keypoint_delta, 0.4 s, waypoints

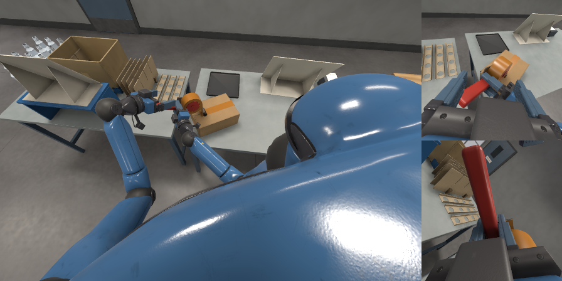R -184 568 515, -39 0 92, 42 -89 18, 26. L -206 454 451, 47 50 73, 84 0 -55, 94. Base. Head -30 62. Camera 796, 0 88 47, 100 0 0

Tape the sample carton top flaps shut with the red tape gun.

R437520473511478503485522493 L499500500 B501500500 E503498
